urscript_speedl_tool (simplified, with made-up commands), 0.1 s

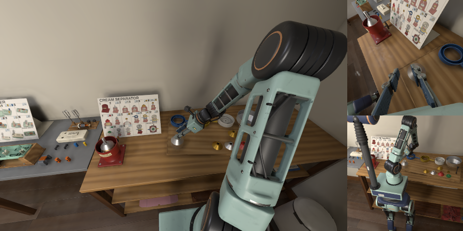R 29 580 484, -57 81 16, 28 0 96, 40. Base. Camera 760, 0 67 74, 100 0 0

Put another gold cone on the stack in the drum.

speedl(in_tool([-0.197, 0.085, -0.086, 0.00, 0.00, 0.00]), a=5)
rq_move(182)
set_base([0.000, 0.000, 0.00])
